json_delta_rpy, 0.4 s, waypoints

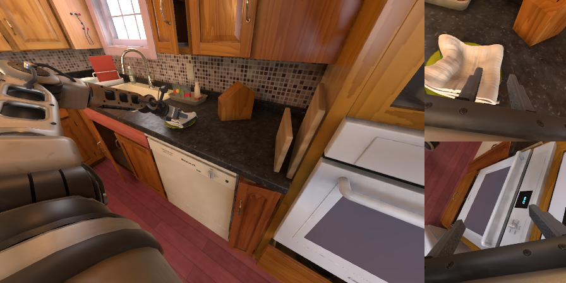R 342 -515 1230, 34 62 -71, 42 57 71, 110. L 527 597 1000, 82 10 -56, 11 -99 -1, 43. Head 39 36. Camera 108 55 1320, 63 51 -59, 63 -78 0

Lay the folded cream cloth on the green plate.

{"right": {"position": {"x": -0.1, "y": 0.4, "z": 0.1}}, "left": {"position": {"x": 7.7, "y": 0.0, "z": -34.0}}, "head": {"pan": -0.1, "tilt": 0.0}}
